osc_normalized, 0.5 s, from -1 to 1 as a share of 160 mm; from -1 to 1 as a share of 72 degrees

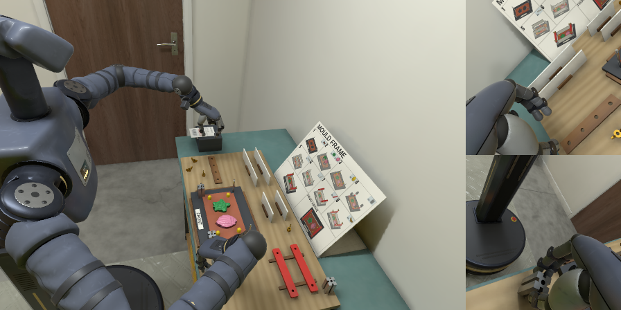R 428 -219 62, -1 2 -100, -67 74 2, 21, tips 15 27 125, 24 63 126, 6 64 126, -10 40 66, -22 39 60. L 521 295 183, 0 0 -100, -98 22 0, 33, tips 15 -23 125, 24 -71 125, 7 -71 125, -10 -40 66, -22 -39 59. Base. Camera 328 -667 847, 23 75 -62, 97 -24 7

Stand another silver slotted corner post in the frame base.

[0.002, 0.008, 0.084, 0.000, 0.000, -0.007, 0.93, 0.015, 0.129, -0.049, -0.011, -0.045, -0.026, -0.005, -0.055, -0.032, 0.000, 0.000, -0.028, 0.005, 0.003, -0.025, 0.000, 0.000, 0.000, 0.000, 0.000, 0.000, 0.31, 0.000, 0.000, 0.000, 0.000, 0.000, 0.000, 0.000, 0.000, 0.000, 0.000, 0.000, 0.000, 0.000, 0.000, 0.000, 0.000, 0.000, 0.000]
